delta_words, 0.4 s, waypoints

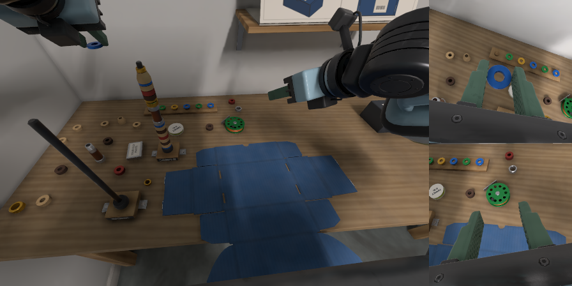R 161 214 344, -29 65 70, 92 -1 39, 44. L -243 111 370, -16 65 75, 98 0 21, 29. Base. Head -6 49. Camera 1254, 0 75 66, 100 0 0

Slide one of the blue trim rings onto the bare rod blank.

R up 2 near 3 tipaway 0 L right 1 up 2 near 4 tipaway 0 close 4 B422503500 E500500
